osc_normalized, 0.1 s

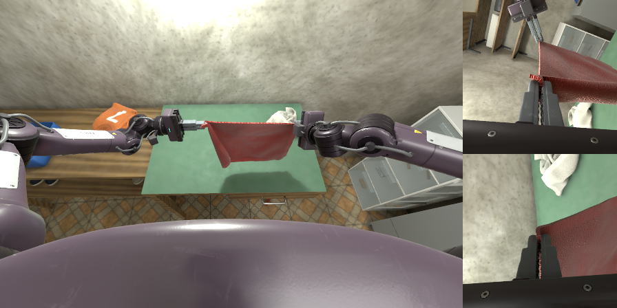R 514 -234 348, 76 2 -64, -64 -1 -76, 3. L 515 105 342, 2 -100 0, -26 -1 -97, 3. Base. Head 0 60. Camera 123 0 822, 50 0 -87, 0 -100 0

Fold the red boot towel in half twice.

[0.003, -0.002, -0.051, 0.000, 0.000, 0.000, 0.93, 0.002, 0.000, -0.051, 0.000, 0.000, 0.000, 0.99, 0.000, 0.000, 0.000, 0.000, 0.000]
